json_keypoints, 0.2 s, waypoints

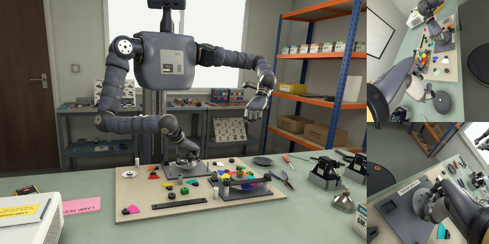R 373 -42 35, 1 2 -100, -17 99 2, 15, tips 17 25 106, 17 66 108, 6 44 74, -10 40 65, -22 39 58. L 401 270 188, 0 0 -100, -34 94 0, 17, tips 17 -25 106, 17 -69 108, 6 -44 74, -10 -40 66, -22 -39 60. Base. Camera 1148 -489 444, -85 47 -24, 47 88 3
{"right": {"points": [371.2, -44.7, 155.4, 375.7, -59.4, 35.2, 369.8, -25.3, 35.8], "thumb": [16.9, 25.3, 105.8], "index": [17.4, 66.3, 107.6], "middle": [6.3, 43.6, 73.7], "ring": [-10.2, 40.3, 64.9], "little": [-21.6, 39.0, 58.3]}, "left": {"points": [401.1, 270.0, 308.0, 394.5, 287.1, 188.0, 407.1, 252.6, 188.0], "thumb": [17.1, -24.6, 106.2], "index": [17.1, -69.2, 107.5], "middle": [6.1, -43.5, 74.4], "ring": [-9.8, -40.3, 65.7], "little": [-21.6, -39.4, 59.6]}, "base": [0.0, 0.0, 0.000]}

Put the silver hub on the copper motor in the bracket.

{"right": {"points": [371.4, -44.8, 161.8, 375.4, -57.3, 41.6, 370.3, -27.3, 42.1], "thumb": [16.9, 28.3, 105.9], "index": [17.4, 62.7, 106.6], "middle": [6.3, 43.7, 71.2], "ring": [-10.2, 40.4, 61.7], "little": [-20.6, 39.7, 55.6]}, "left": {"points": [401.1, 269.6, 308.3, 394.4, 287.0, 188.3, 407.1, 252.1, 188.3], "thumb": [16.9, -24.4, 106.8], "index": [16.4, -69.4, 107.7], "middle": [6.1, -43.3, 74.4], "ring": [-9.8, -40.4, 65.1], "little": [-21.3, -39.6, 59.8]}}
